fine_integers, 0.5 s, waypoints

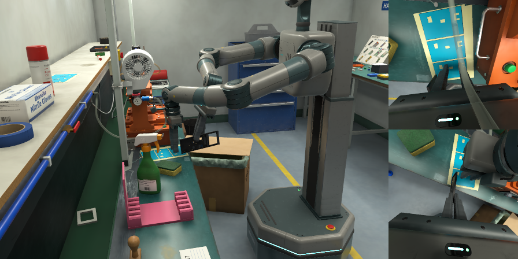R 605 187 76, 30 -7 -95, 22 -96 14, 5. L 703 149 13, 0 0 -100, 20 -98 0, 31. Base. Camera 780 1654 632, -11 -94 -33, -99 13 -3
60504,18746,7584,29770,3727,4473,492,70338,14909,1292,-31253,-3126,-17,3112,0,0,0

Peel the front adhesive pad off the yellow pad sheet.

60354,19639,6790,29596,3758,4337,11,70304,15004,567,-31218,-3147,43,3143,-8,-7,-3
